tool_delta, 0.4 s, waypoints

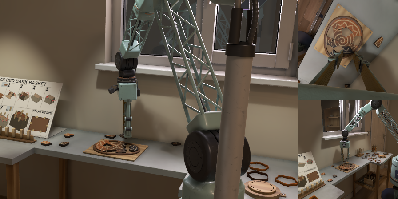R -82 501 1637, 5 100 2, -17 -1 99, 46. Base. Camera 586, 1 21 98, 100 -5 0

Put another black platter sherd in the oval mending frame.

R497446505516493577497 B500500500
